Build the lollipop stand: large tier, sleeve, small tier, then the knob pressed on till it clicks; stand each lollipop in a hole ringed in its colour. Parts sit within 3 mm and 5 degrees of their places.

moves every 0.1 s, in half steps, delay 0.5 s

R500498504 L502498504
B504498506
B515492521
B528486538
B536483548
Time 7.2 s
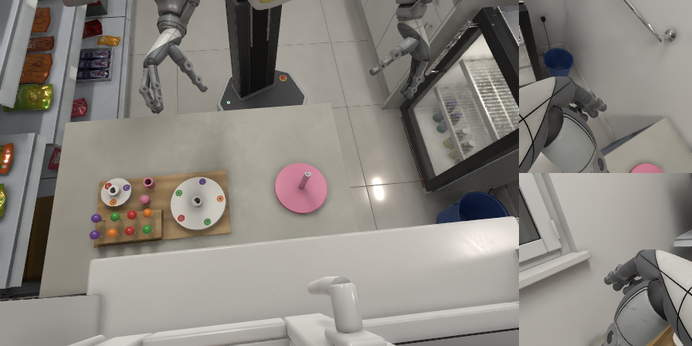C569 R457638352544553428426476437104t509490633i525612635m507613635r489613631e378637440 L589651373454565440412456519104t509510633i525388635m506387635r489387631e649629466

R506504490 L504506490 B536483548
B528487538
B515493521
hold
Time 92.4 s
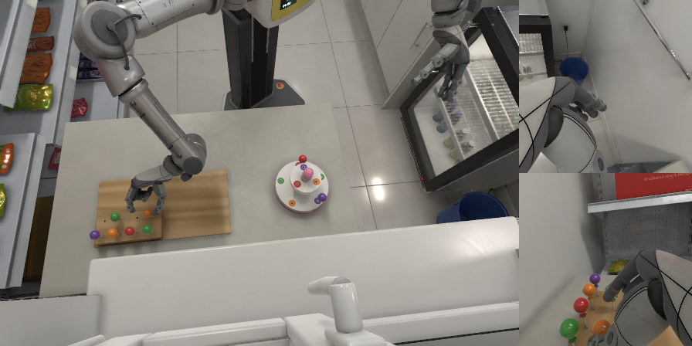C569 R420711301478568430404474504028t514520634i516582636m507547580r489543571e422616371 L615651369465566433410456504104t509510633i525388635m506387635r489387631e658629470

Rt501504500i500494500
Rt501504500i500494500
Rt500504500i500494500
Rt500499500i500498499
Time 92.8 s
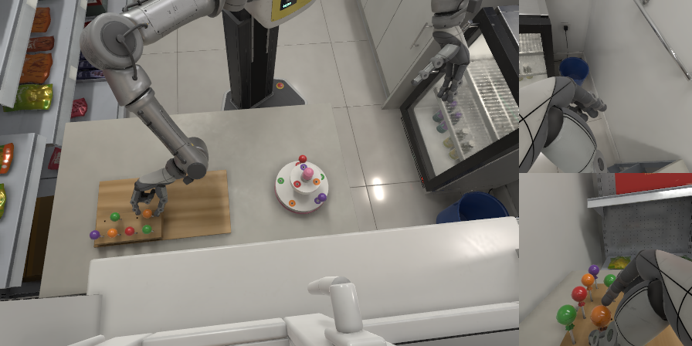C569 R420714302478568430404474504019t514525634i517574636m507547580r489543571e424617369 L615651369465566433410456504104t509510633i525388635m506387635r489387631e658629470

R500492504t500505499i501493498
R500476502t501511497i502489496m500500497r500500497
R502458502t501516496i502487496
R512448505498496500500t501515496m500500496r500500497
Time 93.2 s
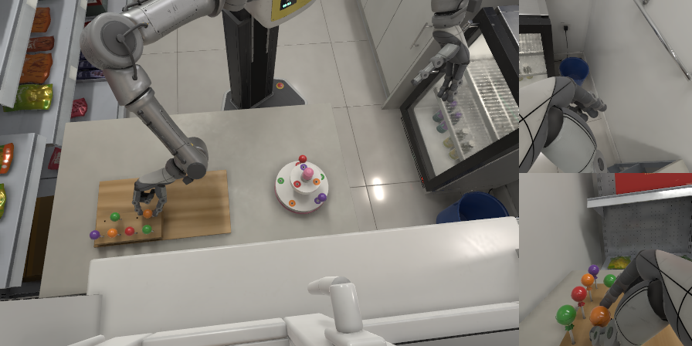C569 R420714302478569430404474504013t515529634i516569636m507547580r489543571e424617369 L615651369465566433410456504104t509510633i525388635m506387635r489387631e658629470

R530446504498494500500t501515496i502487496m500500497r500500497
R560458501500492500500t501515496m500500497r500500497
R588474500500490498500t501514496m500500497r500500497
R604482499500490498500t501514496m500500497r500501497
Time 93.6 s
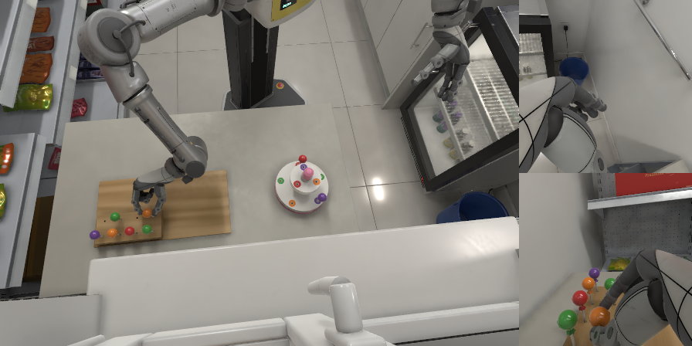C569 R420710301478569431404474504011t515529634i517566635m507547578r489543569e421615372 L615651369465566433410456504104t509510633i525388635m506387635r489387631e658629470

R606482501500490500500t501514497m500500497r500501497e548498460
R604480503500488500500t501514497m500500497r500501497e552496461
R602480503500488498500t501514497m500500497r500501498e554498463
R602480505500488498500t501514496m500501497e558500463
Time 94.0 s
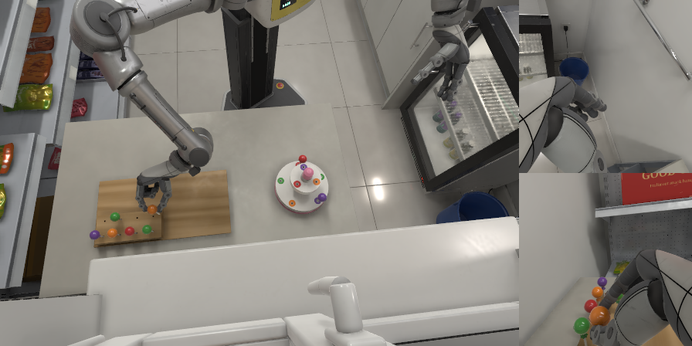C569 R432701302483569429403475498011t515530634i517567635m507547574r489543565e420613374 L615651369465566433410456504104t509510633i525388635m506387635r489387631e658629470

R602480507500488500500t501514496r500502499
R604480511500488500500t501514496
R603482515500490498500t501514496
R603482519500490498500t501514496
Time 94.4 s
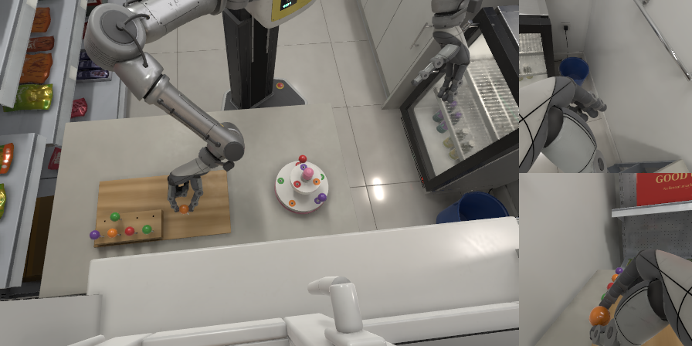C569 R456698301489569428404475490011t515530634i517567635m507547570r489545561e430612366 L615651369465566433410456504104t509510633i525388635m506387635r489387631e658629470

R603480521500488498500t501514496
R601480525500488498500t501514496e575496474
R599480529500488498500t501514496
R601480531500488498500t501514496
